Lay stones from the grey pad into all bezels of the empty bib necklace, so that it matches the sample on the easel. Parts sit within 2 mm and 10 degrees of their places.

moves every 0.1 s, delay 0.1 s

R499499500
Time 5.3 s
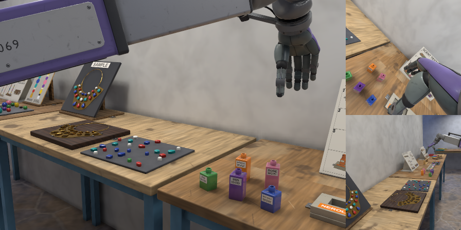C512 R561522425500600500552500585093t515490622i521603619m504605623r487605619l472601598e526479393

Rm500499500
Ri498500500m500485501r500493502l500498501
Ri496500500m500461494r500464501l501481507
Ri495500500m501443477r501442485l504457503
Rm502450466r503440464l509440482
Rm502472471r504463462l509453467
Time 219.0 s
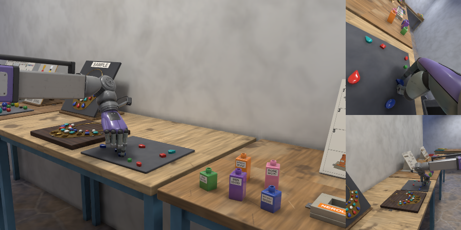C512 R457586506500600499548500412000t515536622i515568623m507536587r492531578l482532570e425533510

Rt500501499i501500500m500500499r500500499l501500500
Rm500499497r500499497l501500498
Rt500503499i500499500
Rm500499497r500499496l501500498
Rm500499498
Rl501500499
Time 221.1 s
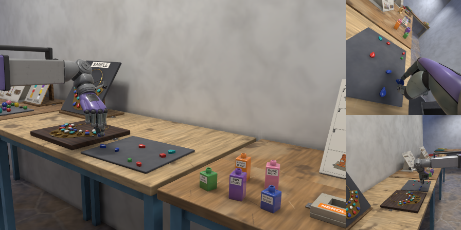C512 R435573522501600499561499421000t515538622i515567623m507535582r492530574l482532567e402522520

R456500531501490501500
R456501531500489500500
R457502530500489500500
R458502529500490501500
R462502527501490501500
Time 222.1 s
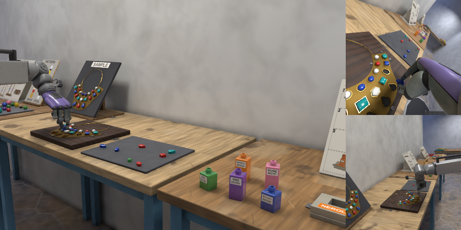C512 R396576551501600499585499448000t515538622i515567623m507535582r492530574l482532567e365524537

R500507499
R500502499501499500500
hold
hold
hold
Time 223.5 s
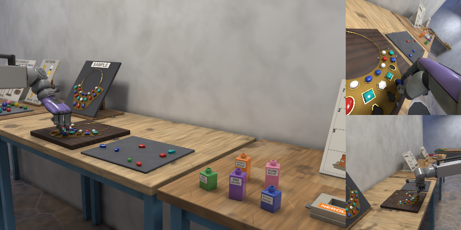C512 R396581552500600499589500454000t515538622i515567623m507535582r492530574l482532567e364528537

R500502499
R500501499
hold
R501500499
hold
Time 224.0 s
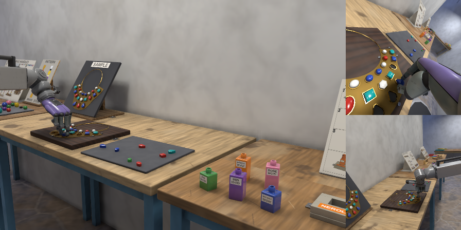C512 R396582552500600499589500454000t515537622i515567623m507535582r492530574l482532567e364529537

hold
Rt500499500i500501500
hold
hold
Rt501499499i500501500
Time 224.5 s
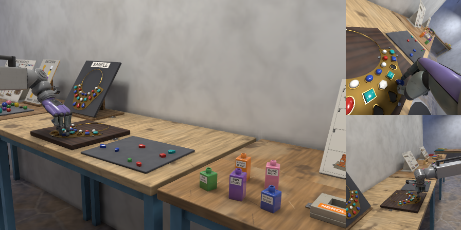C512 R396582552500600499589500454000t514536623i515567623m507535582r492530574l482532567e364529537

hold
hold
Rt499499500i500501500
hold
hold
R500493498t500493500i500499500m500502505r499501503l500501502
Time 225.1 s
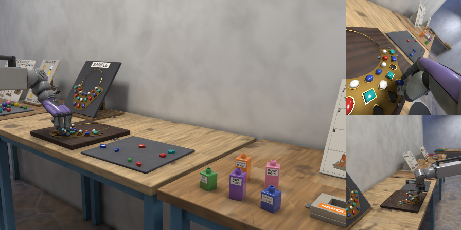C512 R396582552500600499589500454002t515534622i515568623m507535582r492530574l482532567e364529537

R501487498t501490500i500503500
R507481493l500501502
R514481487r500500501l500500502
R524484479500501500500t500498500r500500501
R531490472500503500500
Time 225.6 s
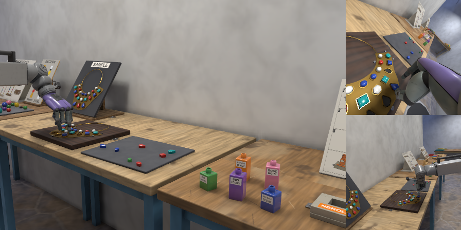C512 R398576549500600500589500454014t515525622i515571623m507537587r491531577l482532569e366524535

R538494466500505500500l500500501
R543496461500507500500
R545497460500508500500
R546497459500508500500
R545497460500508499500
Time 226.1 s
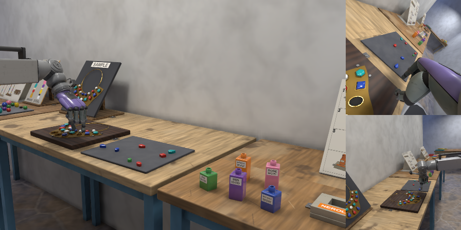C512 R418573533499600500584500446015t515524622i515571623m507537587r491531578l481532570e383521521

R545497460500508499500
R545499460499508499500
R546500459499508500500
R545501460500508499500
R546501459500509499500
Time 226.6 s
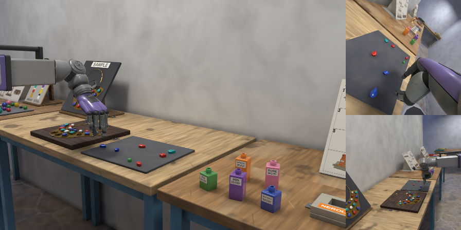C512 R441573512499600500576500435015t515524622i515571623m507537587r491531578l481532570e404521507

R545501460500508499500
R544502461499508500500
R540502464499508499500
R537503467500508499500
R529506473500508499500
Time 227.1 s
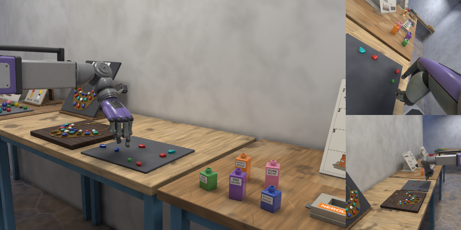C512 R463574493499600500565500424015t515524622i515571623m507537587r491531578l481532570e425522493

R522510480500508500500
R512514489499507499500
R505514496499505499500
R500508499
hold
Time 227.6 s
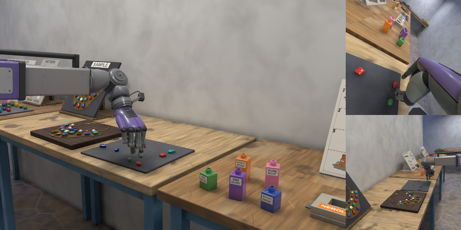C512 R473579484500600499556500417015t515524622i515571623m507537587r491531578l481532570e435527489

hold
hold
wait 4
R502504500501501500500
R504509500
R504511500500501500500
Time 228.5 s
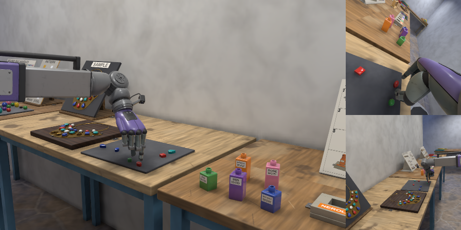C512 R473581484500600500554500416015t515524622i515571623m507537587r491531578l481532570e436528489

R502510500500501500500
R501508500
R500507500
hold
R499501499
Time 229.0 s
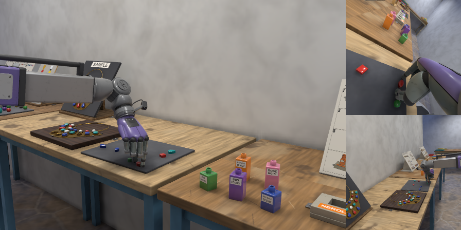C512 R474586484500600500554500416015t515524622i515571623m507537587r491531578l481532570e437532489

hold
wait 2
Rt499503500i500493499
Rt499505500i500491499
Ri501494499
Rt500504500i500498500
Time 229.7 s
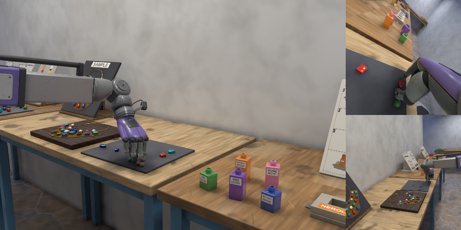C512 R474586484500600500554500416010t515526622i515566623m507537587r491531578l481532570e437533489

Rt500504500
Rt500505500
Rt500505500i500498500
Rt500501500i500499500
Rt500503499i500497500m500499498r500500498l501500499
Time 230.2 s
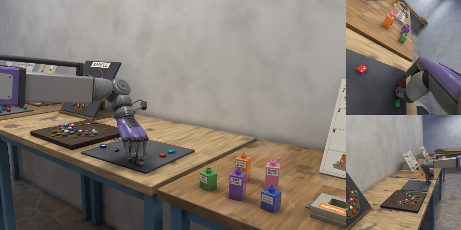C512 R474586484500600500554500416006t515530623i515564623m507537587r491531578l481532570e437532489

Rt500504499i500496500m500499497r500499497l501500498
Rm500498497r500499496
Rm500499497l501500498
Rr500500497
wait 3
R500499500
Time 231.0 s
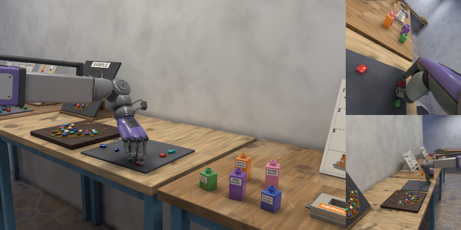C512 R474586484500600500554500416004t515530622i516563622m507535582r491531574l482532566e437532489

R500496500
R500494499
R500491499
R500488499
R499485501500496500500
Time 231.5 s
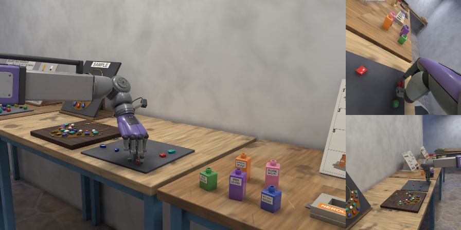C512 R474583484500600500554500416004t515530622i516563622m507535582r491531574l482532566e437531489

R497483502500492500500
R493483506500486500500
R490484511500482500500
R486487516500480500500
R482491520500480500500
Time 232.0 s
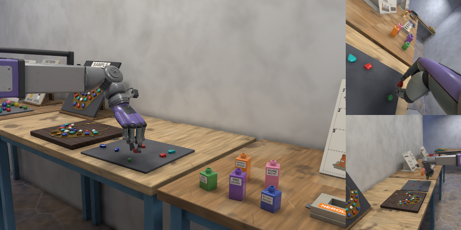C512 R471576488500600500570500429004t515530622i516563622m507535582r491531574l482532566e432524488

R479495522500480500500
R477497524501480500500
R477498525501480500500
R476498526501480500500
R476498525500480500500
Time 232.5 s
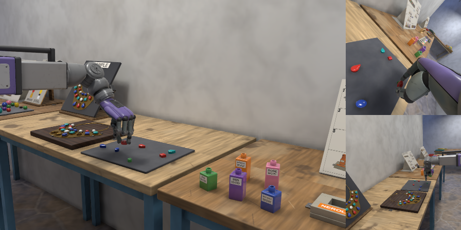C512 R460574500500600499591500458004t515530622i516563622m507535582r491531574l482532566e418522490

R476498525500480500500
R477498526501480500500
R477498526501480500500
R476498526501479500500
R476498525501480501500
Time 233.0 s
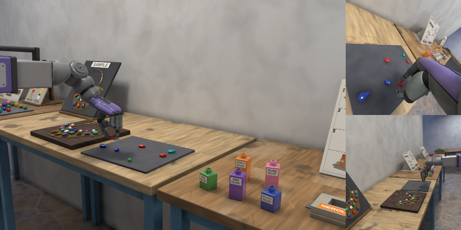C512 R448573514501600499600499492004t515530622i516563622m507535582r491531574l482532566e406521492

R476498525501480501500
R477499525501480500500
R477500526500480500500
R477501526500480500500
R477501526501480501500
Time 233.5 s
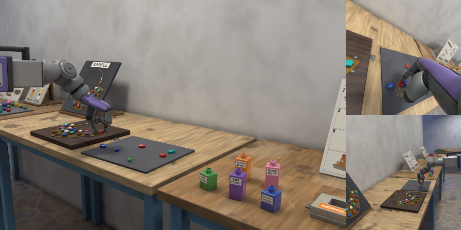C512 R437573526501600499597499524004t515530622i516563622m507535582r491531574l482532566e397521495

R477500525501480501500
R477500525501480501500
R477501525501480501500
R477501525501480501500
R477501525501480500500t501504499i500498500
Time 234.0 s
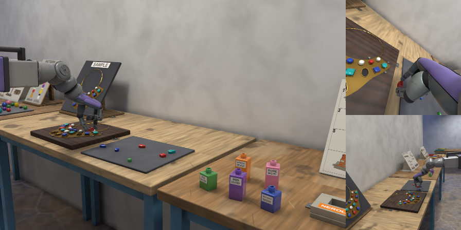C512 R424574541501600499580500560004t515530622i516563622m507535582r491531574l482532566e392522499

R479501524501479500500
R481501521500480501500
R483500519500480501500
R484501518501480501500
R486503515501480501500
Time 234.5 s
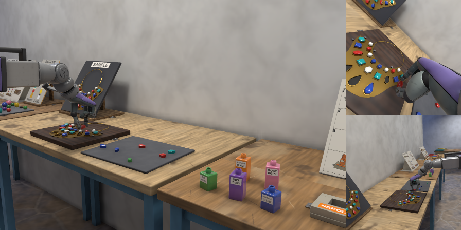C512 R414574553501600499554500584004t515530622i516563622m507535582r491531574l482532566e390522505

R489505512501480501500
R493507508500480501500
R496509504500480501500
R499508501501483501500
R500507499501488500500
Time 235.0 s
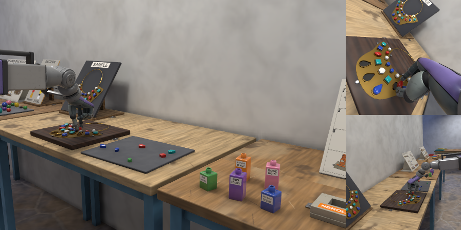C512 R409578558501600500522500598004t515530622i516563622m507535582r491531574l482532566e394525508

R501504498500494500500
hold
hold
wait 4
R499500500
R498502500500499500500
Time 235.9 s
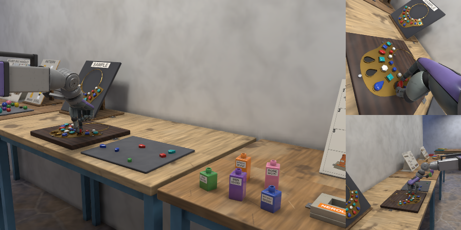C512 R409580558500600500514500599004t515530622i516563622m507535582r491531574l482532566e397527508

R498503499
R499503499
R500503499
R500503499
hold
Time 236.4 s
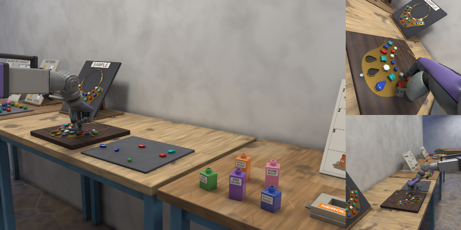C512 R409582558500600500513500599004t515530622i516563622m507535582r491531574l482532566e396528508

R500501499
hold
hold
hold
Rt500498500i500501500
hold
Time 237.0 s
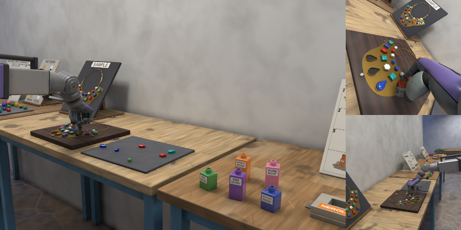C512 R409582558500600500513500599004t515530622i516564622m507535582r491531574l482532566e396529508

Rt500498500
Rt500498500i500501500
hold
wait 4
R500493499
R501487499
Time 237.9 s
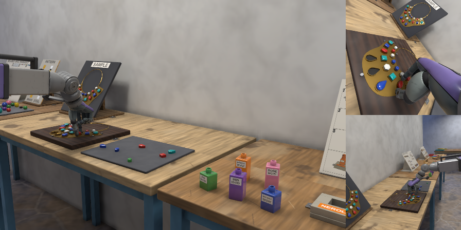C512 R409582558501600500513500599008t515527622i515565623m507535582r491531574l482532566e396529508

R506482497
R513480493t500501499
R523483487500501500500
R533488483500502500500t500501500
R542493479500504500500i500501500
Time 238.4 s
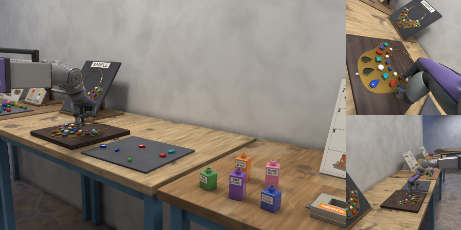C512 R414575555501600500514500599008t515527622i515565623m507535582r491531574l482532566e400523506

R547496476500506500500
R550497474500507500500
R550497474500507500500
R551498474500506500500
R550499474500506500500
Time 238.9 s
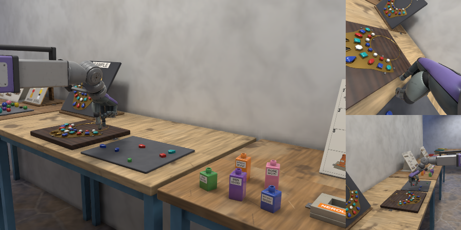C512 R437573544500600500523500597008t515528622i515566623m507535582r491531574l482532566e418521497

R550501474500507499500
R548502475500507499500
R544503478500506499500
R539503480500506500500
R530507484500507500500
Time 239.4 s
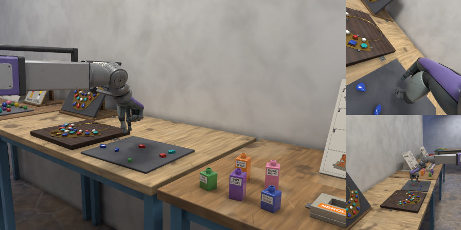C512 R462574531500600500534500594008t515528622i515566623m507535582r491531574l482532566e437522487

R522511488500507499500
R511514494500505499500
R504512497500504499500i501501500
R500507499
hold
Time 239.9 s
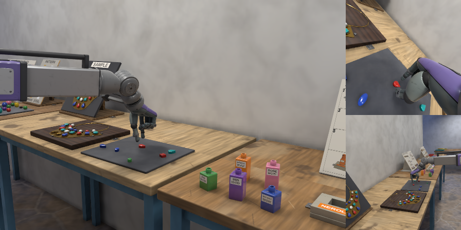C512 R472579527500600501543499590008t515528622i516566623m507535582r491531574l482532566e443527484

hold
Ri501501500
hold
Rt500498500i498502500m500501505r500501503l500501502
Ri498502500
Rl500501502
Rr500500501l500500502
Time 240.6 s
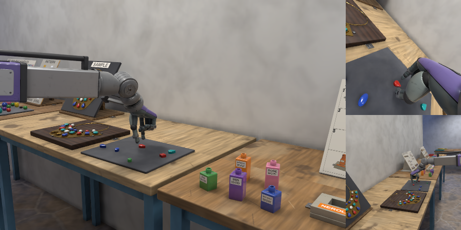C512 R472580527500600501544499590011t515526622i515569623m507536586r491531577l482532568e443527484

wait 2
R499504501500501500500l500500501
R499509503
R499512503500501500500l500500501
R500510502500501500500
R499508501500501500500
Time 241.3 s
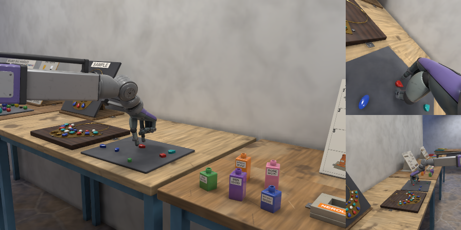C512 R471583528500600500545500590012t515526622i515569623m507536587r491532578l482532570e443530485

R499506500
hold
R500501499
hold
hold
Rt500502500i500496500
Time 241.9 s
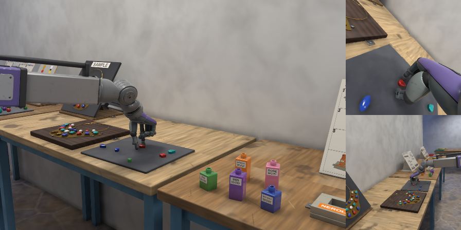C512 R471586528500600500545500589011t515526622i515569623m507536587r491532578l482532570e442533486

Rt500505500i501493499
hold
Rt500505500
R500500500t500505500i500501500
Rt500505500
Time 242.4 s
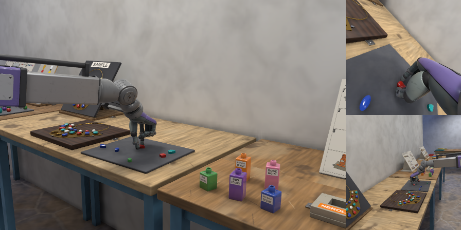C512 R471586528500600500545500589004t515530622i516562622m507536587r491532578l482532570e442533486

Rt500506500
Rt500506499i499502500
Rt500506499
Rt500502499i499504500
Rt500502499i500501500m500500498r500499498l501500499
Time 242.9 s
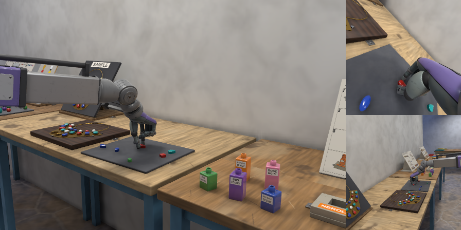C512 R471586528500600500545500589001t515535622i515566622m507536587r491532578l482532570e442533486

Rt500502499m500499497r500499497l501500498
Rm500499496r500499496
Rl501500498
Rm500499498
hold
Rr500500498
R500499499m500500499
R500496499
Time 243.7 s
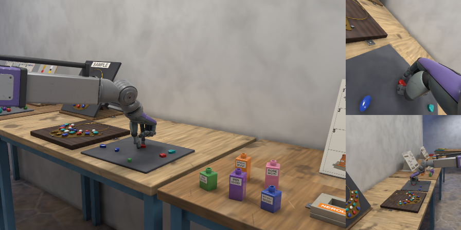C512 R471586528500600500545500589000t515536622i515567622m507535583r492531574l482532567e442533486

R500491499
R499484500
R497479500
R490476503500498500500
R479477506500494500500
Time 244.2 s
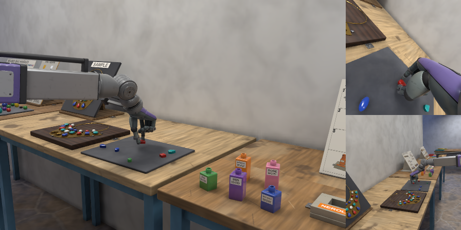C512 R471581528500600500545500589000t515536622i515567622m507535582r492531574l482532566e442528486

R467482511500489500500
R458489514500485500500
R452495516500482500500
R449497516500481501500
R448497517500480501500
